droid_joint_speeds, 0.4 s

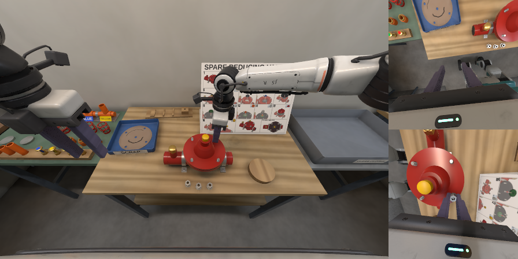R joints 100 21 -111 86 -79 73 163, 498 -93 126, 0 0 -100, 98 -20 0, 18. L joints 103 67 -79 128 -72 105 -117, 329 270 278, 0 0 -100, 0 -100 0, 55. Torso joints 396. Base. Head 0 48. Camera 149 0 563, 67 0 -74, 0 -100 0

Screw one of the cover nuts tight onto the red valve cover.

[-0.02, 0.01, 0.04, 0.00, -0.03, 0.03, -0.52, 0.74, 0.00, 0.00, 0.00, 0.00, 0.00, 0.00, 0.00, 0.57, 0.000, 0.000, 0.000, 0.000, 0.00, 0.00]
